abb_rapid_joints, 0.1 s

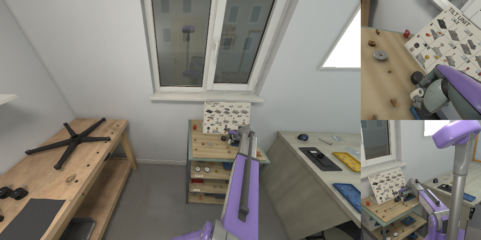R joints 42 87 176 30 -62 -54, 645 -419 63, 0 0 -100, 100 6 0, 14, tips 15 31 122, 23 60 122, 7 60 122, -8 30 73, -17 31 64. Torso joints 703. Base. Camera 41 150 798, 79 -18 -59, -23 -97 0
MoveAbsJ [42.4,86.6,175.8,29.6,-62.2,-54.2], vmax, fine, tool0;
g_MoveTo 13.8;
Set_thumb [15.2,31.0,121.6];
Set_index [23.2,59.7,122.3];
Set_middle [6.5,59.9,122.4];
Set_ring [-8.1,29.8,72.6];
Set_little [-16.5,30.8,63.6];
Set_torso [702.5];
Set_base [0.0,0.0,0.0];

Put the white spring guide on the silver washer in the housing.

MoveAbsJ [42.6,91.4,184.5,27.0,-64.9,-48.4], vmax, fine, tool0;
g_MoveTo 0.0;
Set_thumb [16.2,40.0,118.6];
Set_index [22.4,55.0,121.4];
Set_middle [6.3,55.3,120.5];
Set_ring [-8.1,28.8,68.6];
Set_little [-15.5,29.8,59.6];
Set_base [0.0,0.1,0.0];
